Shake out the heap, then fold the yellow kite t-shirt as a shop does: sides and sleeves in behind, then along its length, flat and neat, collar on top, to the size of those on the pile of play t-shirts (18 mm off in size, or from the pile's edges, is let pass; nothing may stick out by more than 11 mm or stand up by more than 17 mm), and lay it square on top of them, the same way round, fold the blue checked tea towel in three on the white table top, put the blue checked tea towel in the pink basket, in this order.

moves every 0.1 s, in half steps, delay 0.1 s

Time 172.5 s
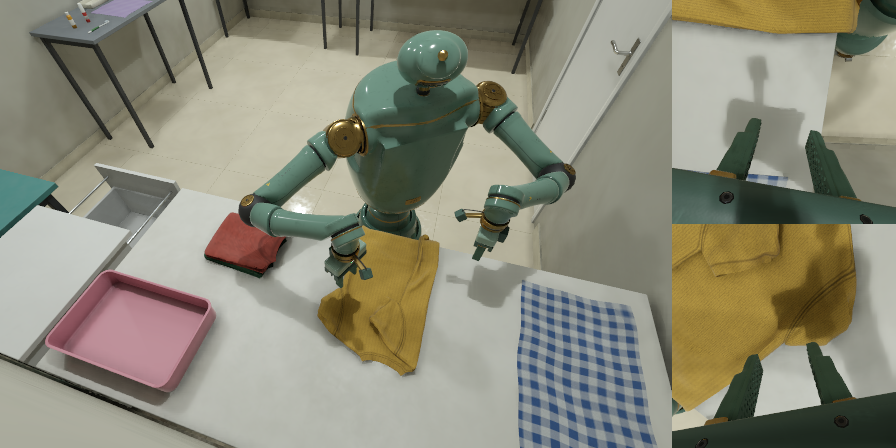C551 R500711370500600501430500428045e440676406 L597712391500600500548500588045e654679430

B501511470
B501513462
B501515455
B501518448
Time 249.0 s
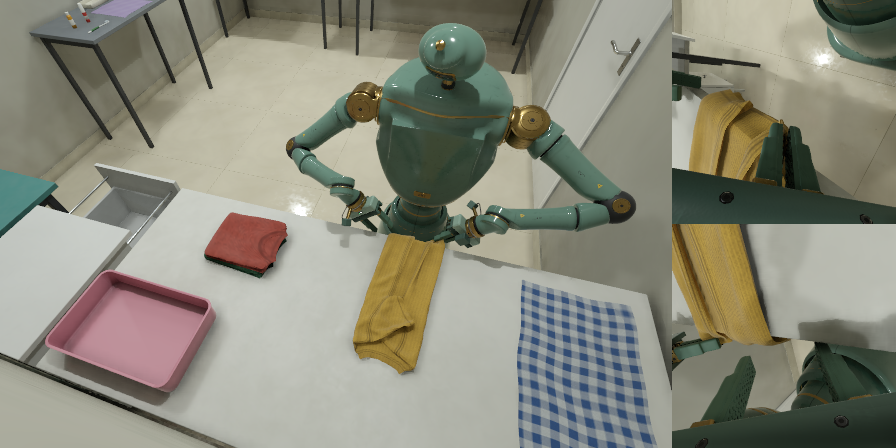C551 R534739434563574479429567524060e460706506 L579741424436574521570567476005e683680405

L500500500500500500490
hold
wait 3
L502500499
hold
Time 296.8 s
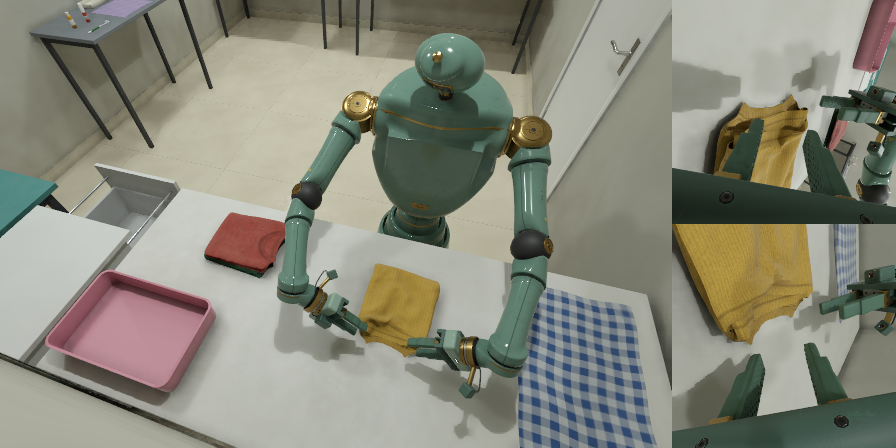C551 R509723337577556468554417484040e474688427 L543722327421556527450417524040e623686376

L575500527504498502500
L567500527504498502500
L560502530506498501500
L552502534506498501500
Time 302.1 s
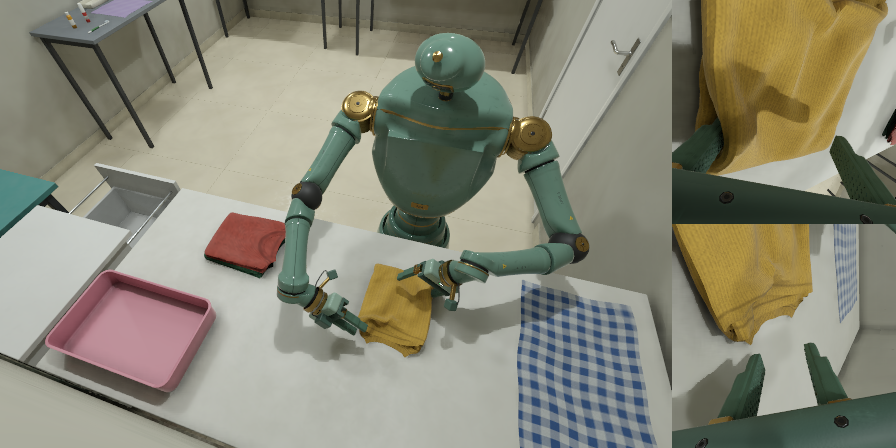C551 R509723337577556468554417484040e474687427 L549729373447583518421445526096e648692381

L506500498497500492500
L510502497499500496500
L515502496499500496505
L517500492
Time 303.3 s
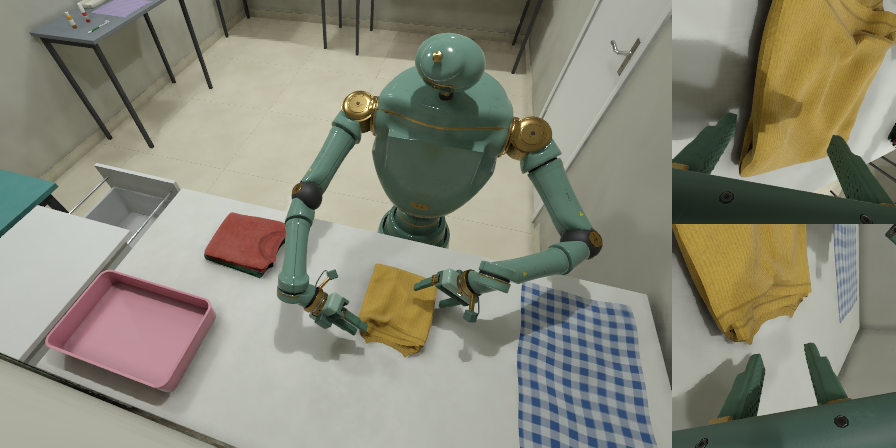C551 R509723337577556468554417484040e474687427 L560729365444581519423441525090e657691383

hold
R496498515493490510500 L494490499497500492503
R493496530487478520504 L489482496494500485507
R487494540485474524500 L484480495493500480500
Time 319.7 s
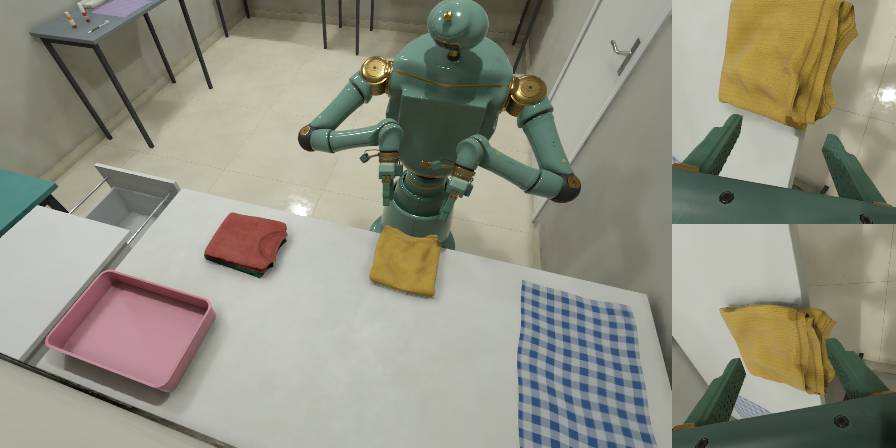C551 R536712442498581441526558577080e474689500 L579712428466581452527557577080e664689434

hold
hold
hold
hold
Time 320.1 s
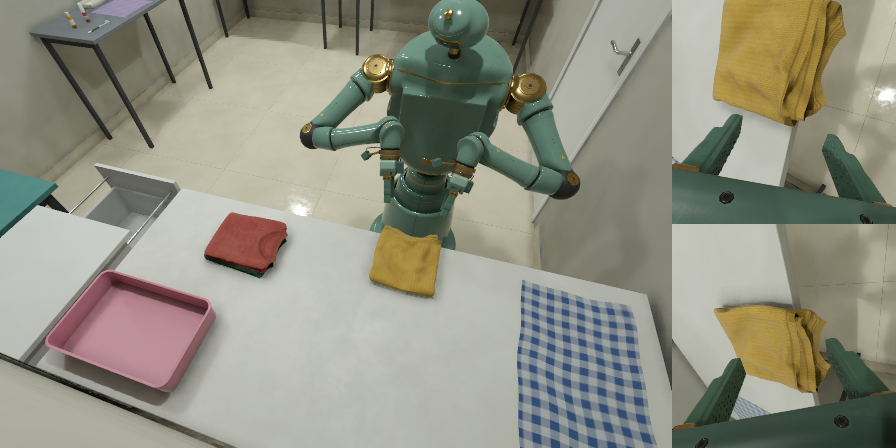C551 R537712443498581441526557578080e474689502 L579712429466581452527557578080e665689435

hold
hold
hold
hold
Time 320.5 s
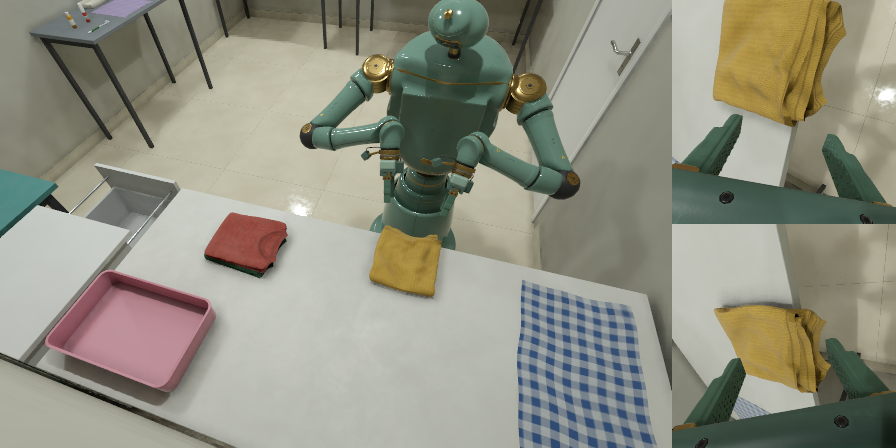C551 R537712443498581441526557578080e474689502 L579712429466581452527557578080e665689435

hold
R507518492492500503505 L496518498491500502505
R511538484485502506510 L494538495484498505510
R512548483480502507500 L494546495481498504500
R511546484480502507505 L494542495481498504505
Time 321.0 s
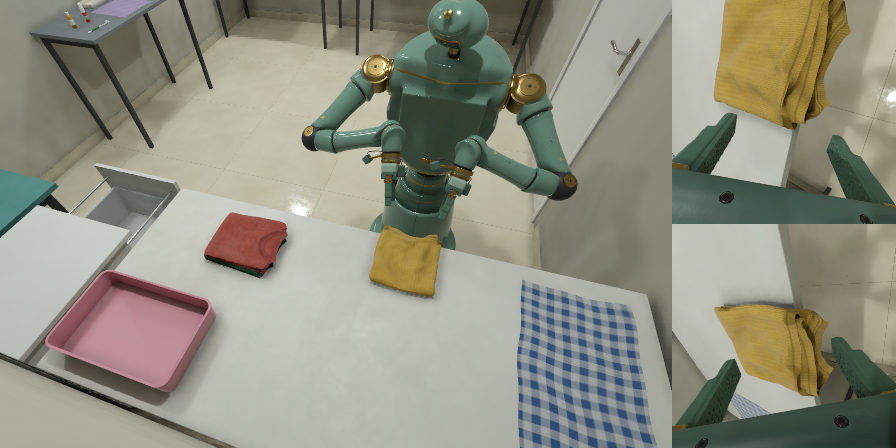C551 R538719440495575434525565572090e477696504 L578719428465575445525565572090e665695439

R509544486480502507500 L494542495479498505500
R508542487482500506505 L494542495479498505505
R504544489482500506500 L495542494481498504500
R501544492482502509500 L498542494482498506500
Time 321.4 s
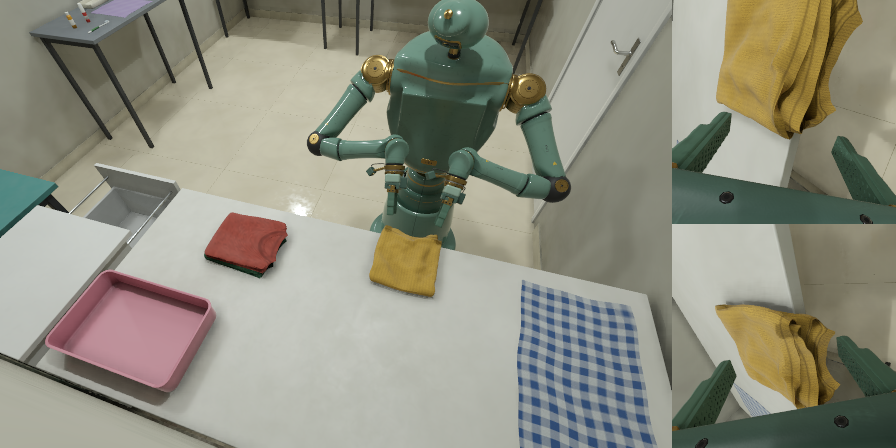C551 R540727437491566426522574564100e480702508 L577727427463566435521574564100e666701443

R500546493483502508500 L499544496482500506500
R501548494485500504504 L499548496484502505504
R499542496487498502500 L498542494488502504500
R497532492486500505500 L497532492488500504500
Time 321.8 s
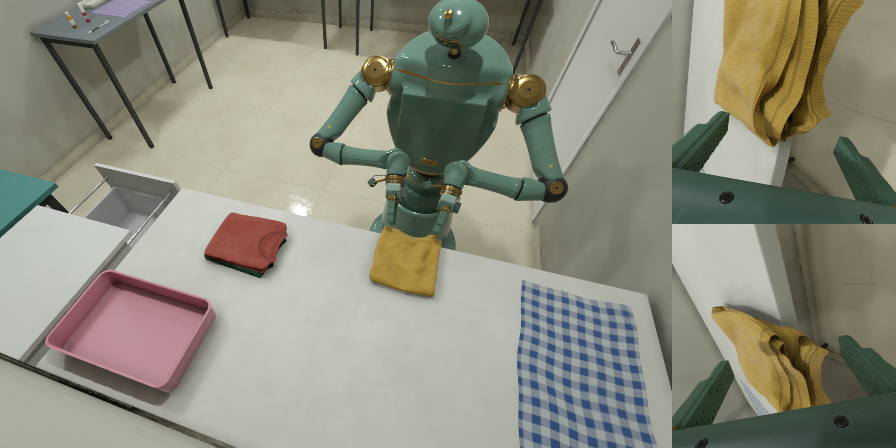C551 R540738435487555418518583553104e481706511 L576738425461555427518583553104e668705447

R496520491485500506500e503502500 L497518490485500506500
R495508486484500505500 L496506485482500506500
R493500480484500505500 L495500479484500505500
R492498476484500505500 L492498476484500505500e492496493
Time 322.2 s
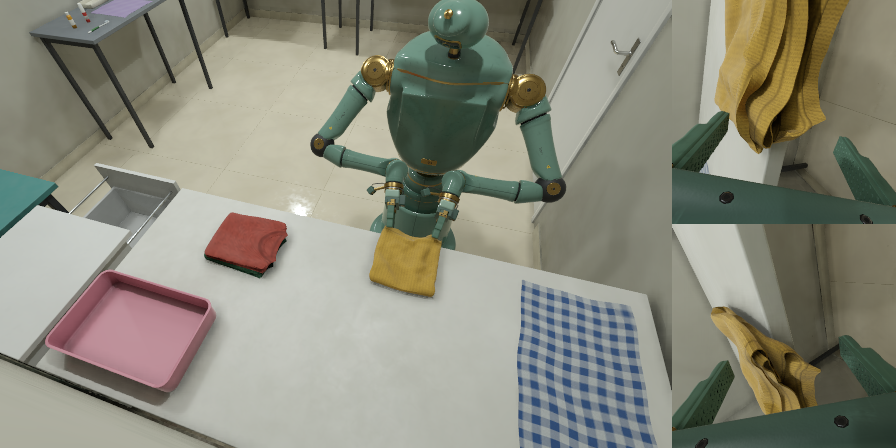C551 R539741433485546412515589544104e482707511 L575740422459546421515589544104e667706448

R491496472482500506500 L491496472482500506500e491494492
R491496472484500505500 L491496472484500505500
R494496482490500503500 L494496482491500504500
hold
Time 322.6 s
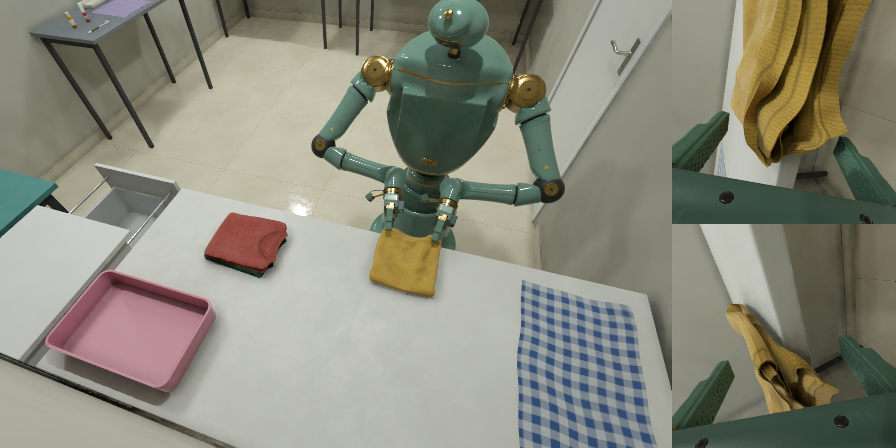C551 R537740427484535408511594533104e483707510 L573740416458534416511594533104e666705446

hold
hold
R501492502497500502494 L500490503496500501494
R500484503494500502488 L501482504494500502488
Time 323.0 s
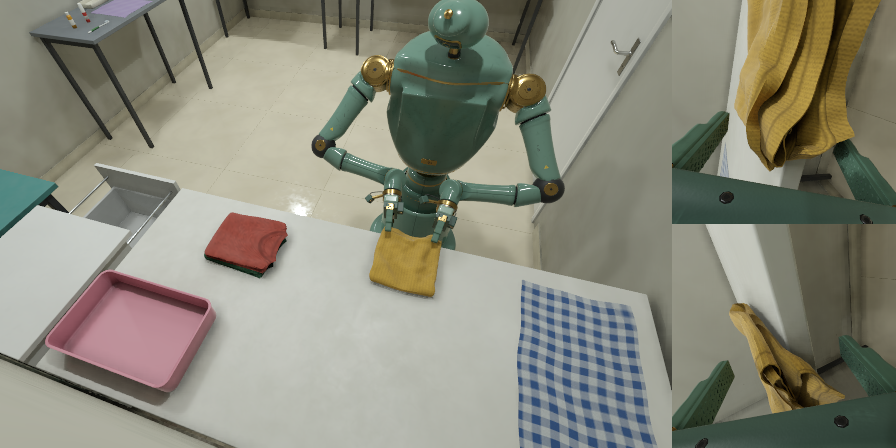C551 R537740427484533407510594532098e483707510 L573739416458533416510594532098e666705446

R501480504494500502500 L501482504494500502500
R500482503494500502489 L501484502494500502489
R501486502 L501486502
R501490502500500500489 L501488502500500500490
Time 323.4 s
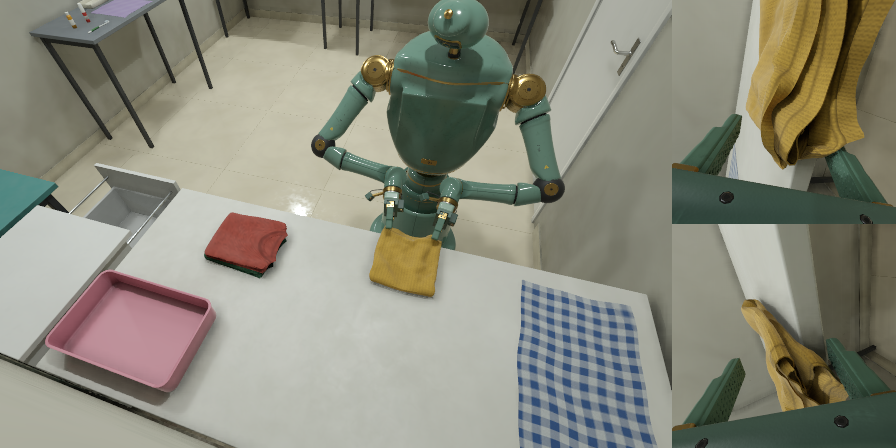C551 R537736427483529406509595528071e482707510 L573735417457529415509595528071e666705447

R502490503 L501490502
R500490503500500500490 L501490502500500500489
R500492503502500499500 L500492503
R501494502 L500494503502500499500
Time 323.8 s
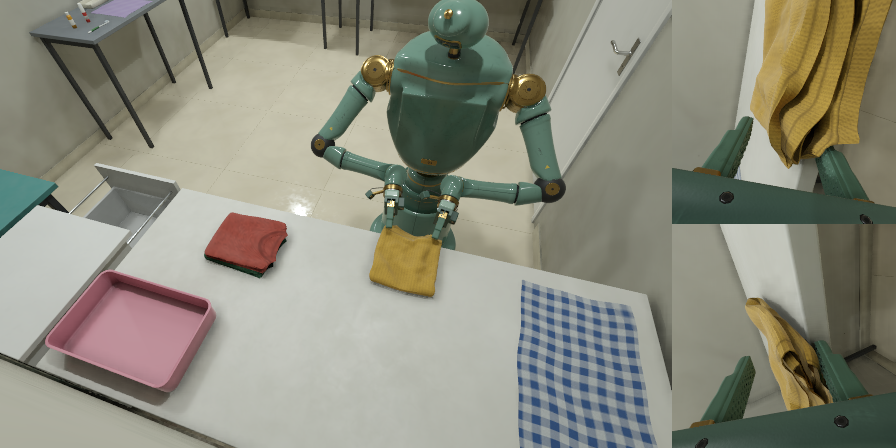C551 R537735428484530406510595529060e482706511 L573734417457530415509595529060e667705447

hold
hold
hold
R501504502502500499487 L502504503502500499487
R501510504504500499474 L502510503504500499474
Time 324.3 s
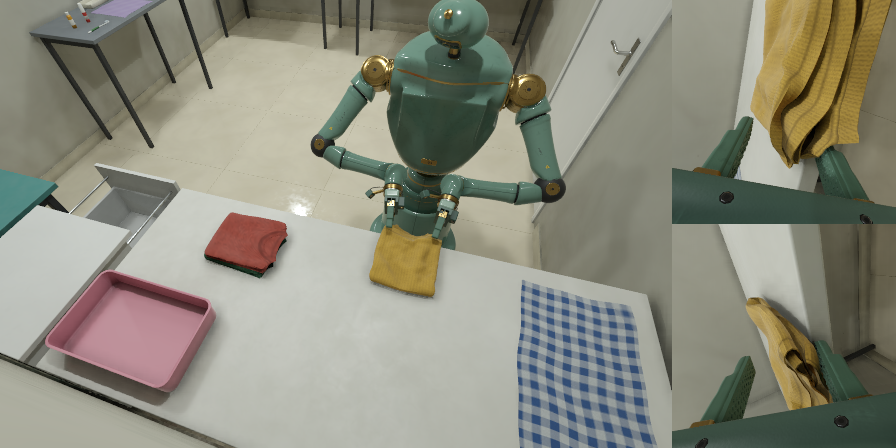C551 R537734428484531406510595529060e482706511 L573733417457531415510595529060e667705447

R502512506504500499500 L501512504504500499500
R502510506504500499490 L501512504504500499490
R501510504 L502512506
R501510504502500499490 L504510505502500499490
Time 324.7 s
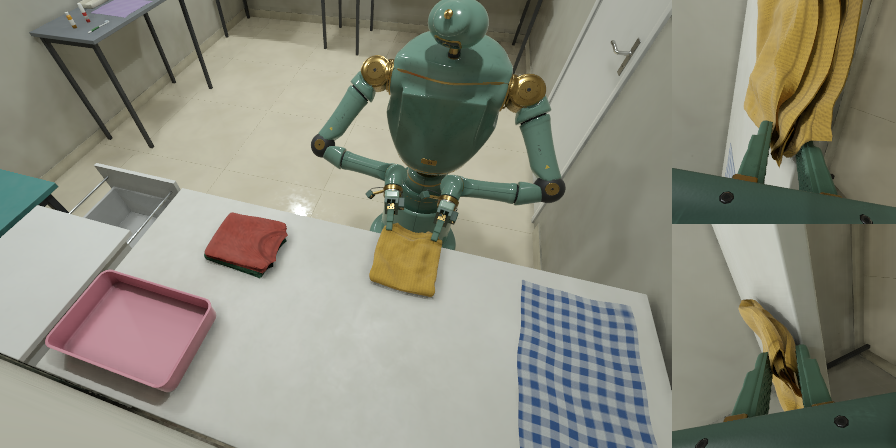C551 R537737429484534407511594532024e482707511 L574736418458534416511594532024e667706447

R501510504502500499500 L501510504502500499500
R501508504503500500493 L501508504502500499493e498498497
R502506503503500500493 L501506504502500499493
R502504503 L502506503502500499495
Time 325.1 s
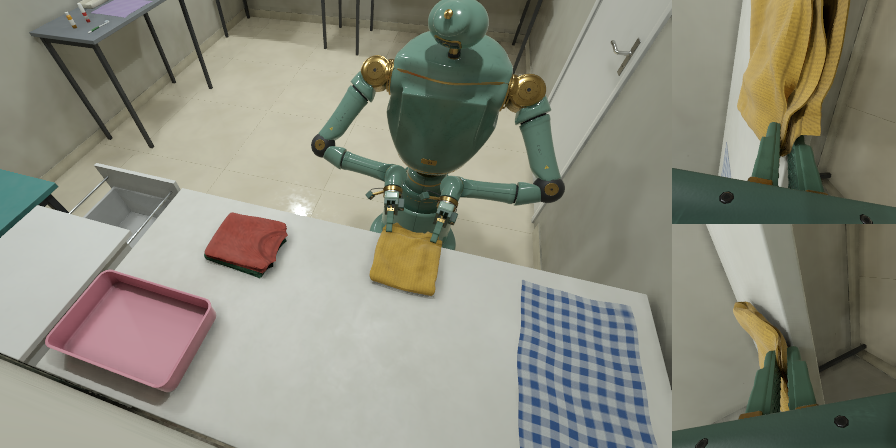C551 R537739429484535408511594534009e483708511 L574738419458535416511594533009e666706447

L502504503502500499495
hold
hold
hold
hold
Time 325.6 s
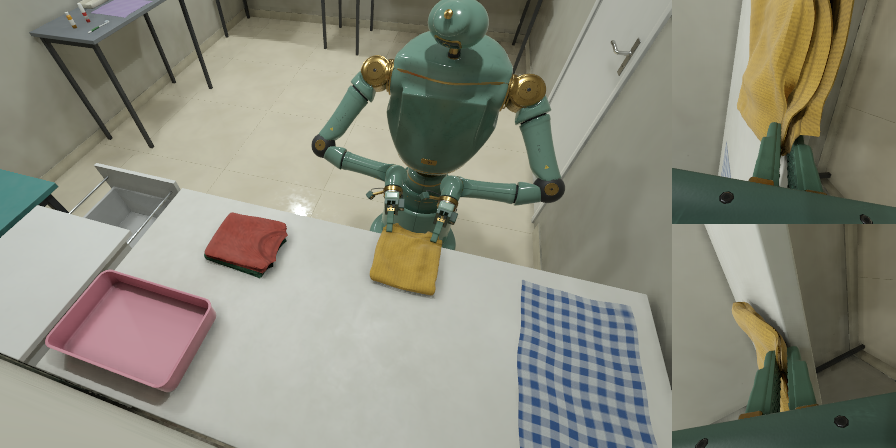C551 R538739430484535408511593534009e483708512 L574738419458534416511594533008e667706447

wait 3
R499492498506500498500e494490492 L499496498509500498500
R498480497514500495500 L499484496515500496500
R497470492516500495500 L498472494517500492500
R498464491516500495500 L497464492515500494500
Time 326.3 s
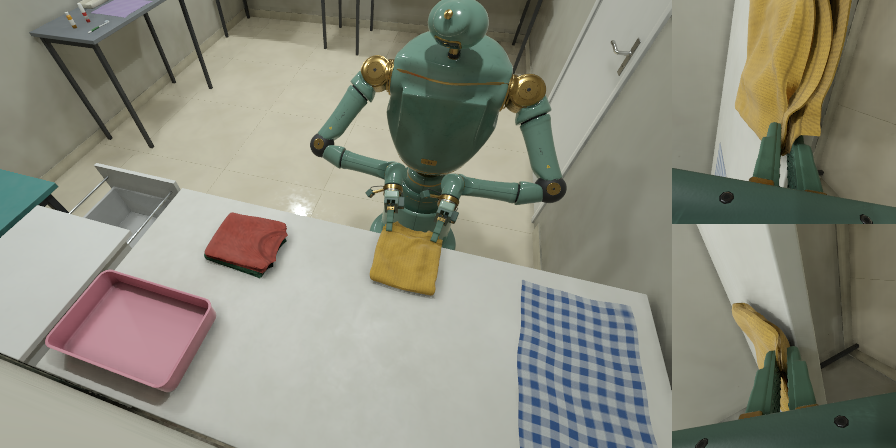C551 R537736429485543411513590541009e481705510 L574735418459543419514590541008e667704445

R497460492514500495500 L496460491515500496500
R498458491514500495500 L497456490514500495500
R496460491515500496500 L498458491515500494500e492474479
R497460492515500496500 L497462492516500495500
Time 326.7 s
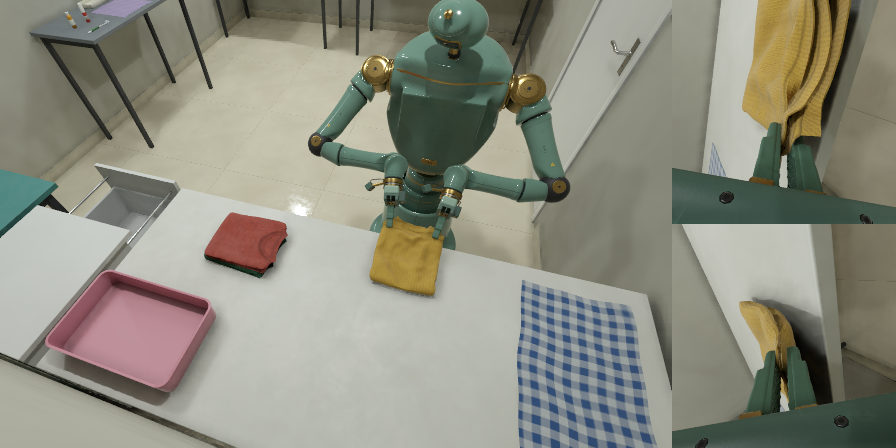C551 R536727427487553416517585550009e480701506 L573726416460553425517585550008e666699442

R498468494516500495500e496474478 L497468492516500495500
R499474496514500495500 L498472497514500495500
R500484497508500497500 L499484498
hold
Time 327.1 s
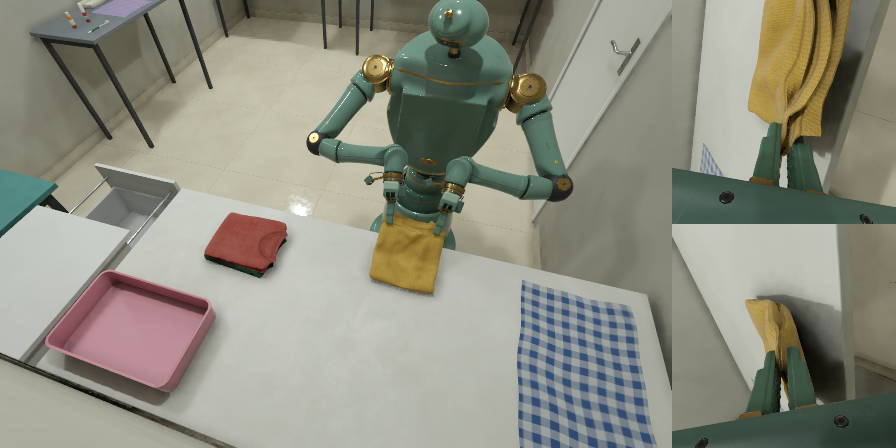C551 R536722426489561421519579558009e479697503 L573721415462560430519579558008e664695439

R500498500 L500498500502500499500
hold
hold
hold
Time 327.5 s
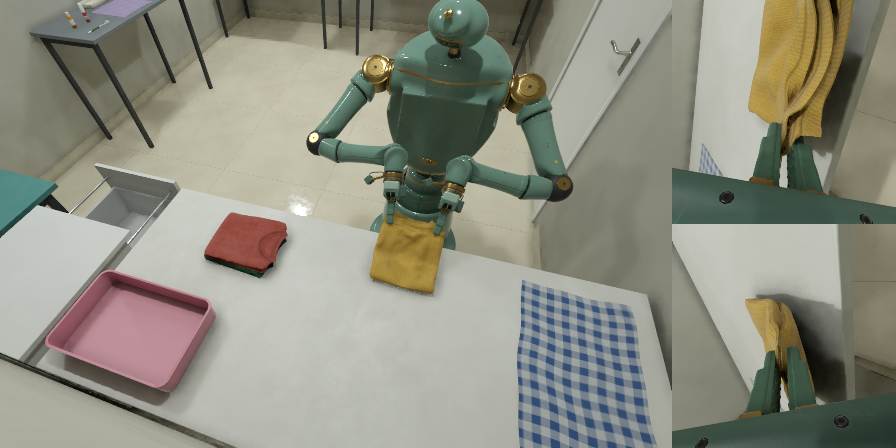C551 R536722426489561421520579558009e479697502 L573721415462561430520579558008e664695439

R498478497506500498500 L499478496506498498500
R497456492510500497500 L497458492510498497500
R497448492512500496500 L497448492512500496500
R497452492512500496500 L497450492512500496500
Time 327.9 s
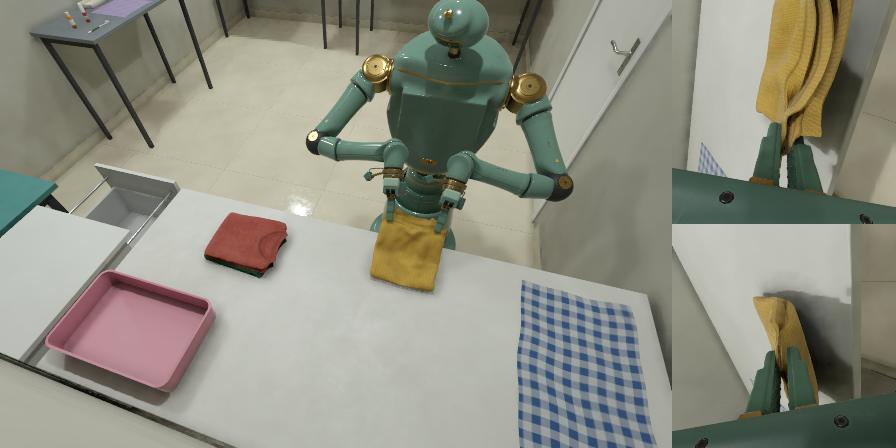C551 R536714424490565425521575563009e479693499 L572714414464566434521575563008e662692436

R497450492512500496500 L497448492512500496500
R498450491512500499500 L497450492512500496500
R498452491510500497500 L498452491510500497500
R497454492510500497500 L498452491510500497500
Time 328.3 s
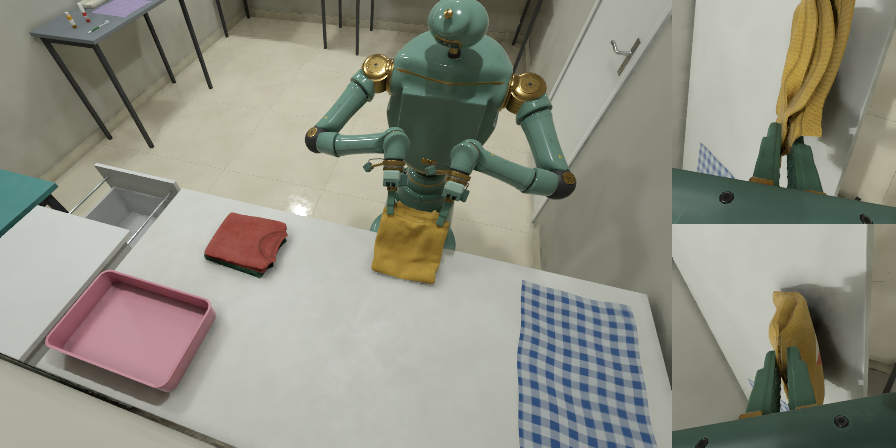C551 R535704422492572431523569569009e480686493 L572703412465572440523569569008e659685432

R496454491509500498500 L496452491510500497500
R494450489509498498500 L496450491508498497500
R494450489508498497500 L496450491508498497500
R494450489508498497500 L496448491508498497500
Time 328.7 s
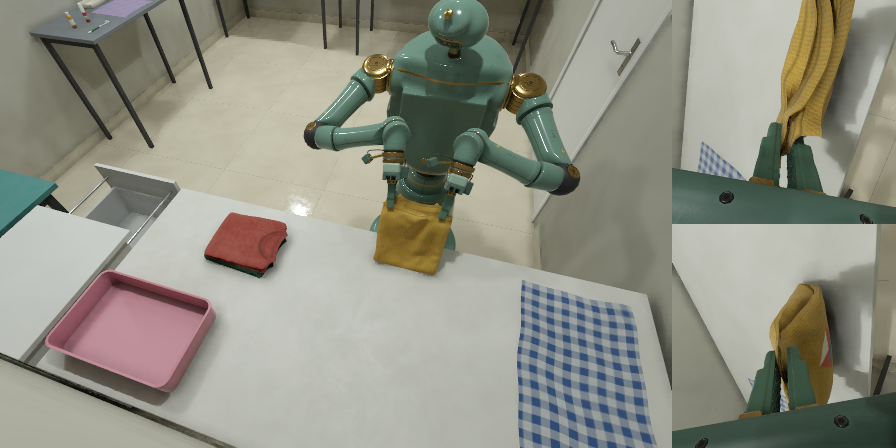C551 R534693420494576435524564573009e480678489 L571693409467576444524564573008e656676429

R494450489506498498500 L494448492508496497500
R494452489506496498500 L495452494507496500500
R493456490506496498500 L495456496507496500500
R493458490507496500500 L496458498506496498500
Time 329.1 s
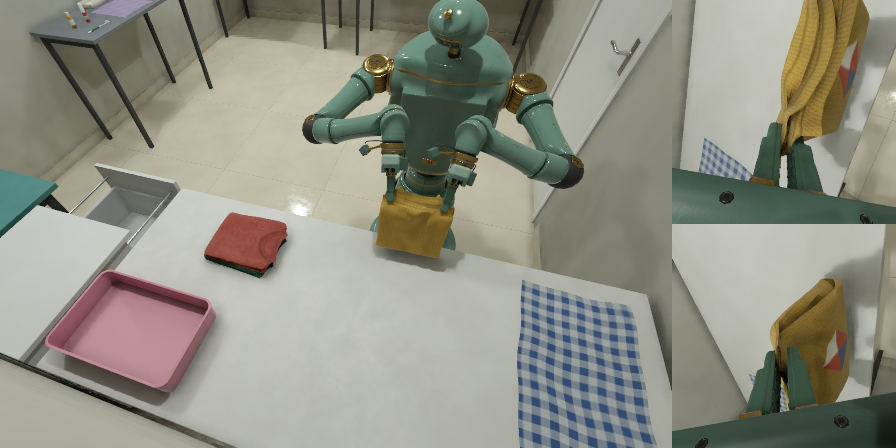C551 R533683417497579439523560577009e480670486 L570682408470579447523560577008e653666427

R492464493507494500500 L494464499506494498500
R492470496506494498500 L494470502509494498500
R489474496507492500500 L493474508509492498500
R488478497508490501500 L492478513507490500500
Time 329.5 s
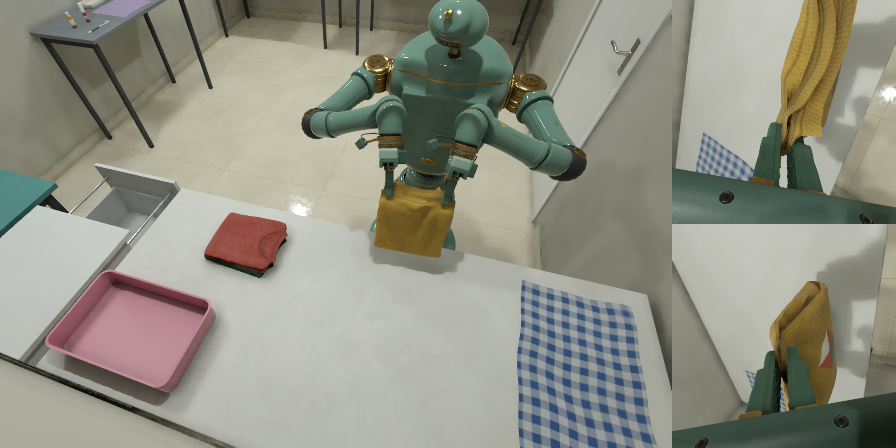C551 R531676416500583444519555581008e480664485 L568676408473583450520555581008e649658426

R484480499508488501500 L489480518508486501500
R480480500510486503500 L485480524511484504500
R474484499509484506500 L479482528512484506500
R473484500509482508500 L475484531510482507500
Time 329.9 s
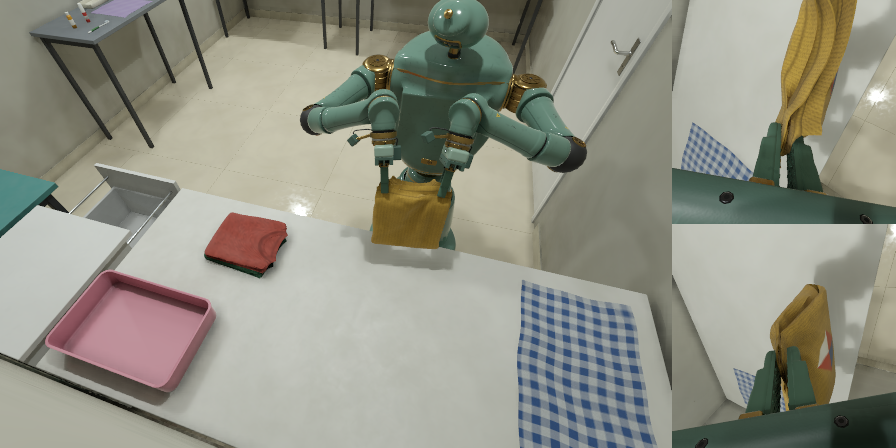C551 R527673415504586450509550586008e479661486 L565672413477585453509550586008e645650426

R471486501509480508500 L472486533509480508500
R470488503509480508500 L471488534509480508500
R468492504510482510500 L469492535512480509500
R469494505510482510500 L467494537512480509500e463480507
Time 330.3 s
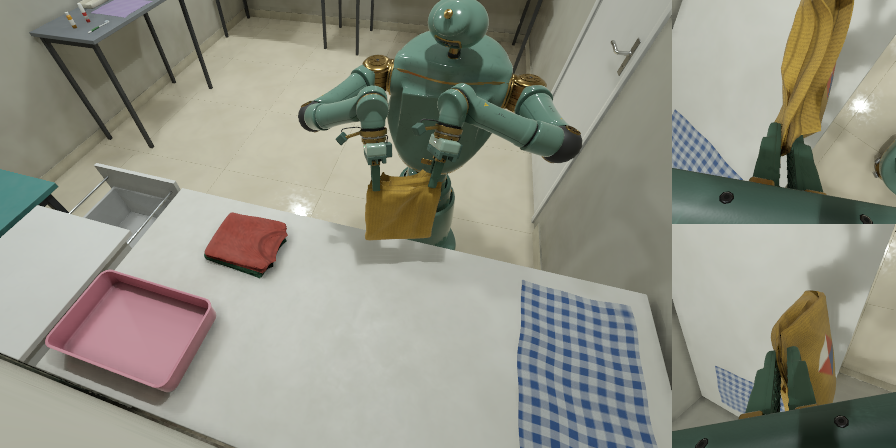C551 R520670416505590457494544590008e477658487 L558670420478587456493543590008e638643427

R470498510510482510500 L466496538510482510500
R468500514511484512500 L464498539511484512500
R463498517512484513500 L459498545512484513500
R462498523512484513500 L454498549512484513500
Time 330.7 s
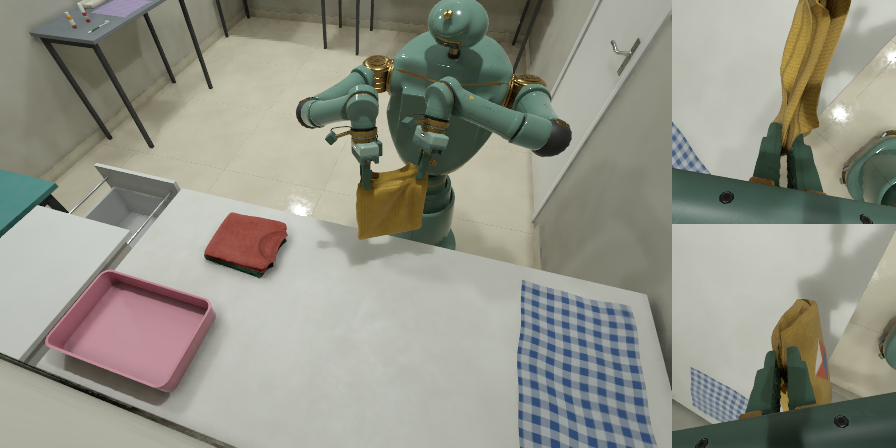C551 R513670418503594465478535591008e476656488 L550669429477589461478535591008e630639429

R460500527511484514500 L454498552511484514500
R458498531512484516500e485490516 L452498556512482516500e458494517
R459498533512484516500e486488518 L451498559512482516500e456496515
R461500534510484517500e482478523 L451498559512484516500
